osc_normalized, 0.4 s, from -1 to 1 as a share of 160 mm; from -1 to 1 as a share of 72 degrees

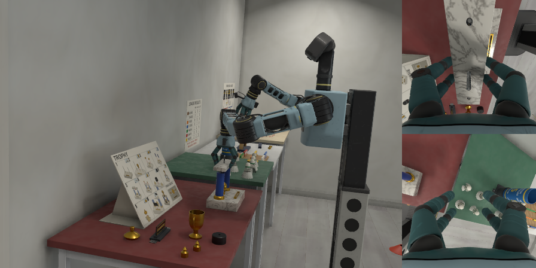R 455 -345 364, 41 -11 -91, 33 -91 25, 48, tips 19 -32 131, 19 32 131, -19 33 131, -19 -33 131. L 460 -11 186, 1 0 -100, -100 0 -1, 50, tips 19 33 130, 19 -33 131, -19 -33 131, -19 33 131. Base. Camera 120 1843 587, 24 -96 -14, -97 -25 6

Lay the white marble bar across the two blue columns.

[0.000, 0.000, 0.000, 0.000, 0.000, 0.000, 0.13, 0.000, 0.000, 0.000, 0.000, 0.000, 0.000, 0.000, 0.000, 0.000, 0.000, 0.000, 0.000, 0.000, 0.004, -0.060, 0.000, 0.000, 0.000, 0.72, 0.000, 0.063, 0.022, 0.000, -0.094, 0.041, 0.000, -0.091, 0.037, 0.000, 0.091, 0.037, 0.000, 0.000, 0.000]
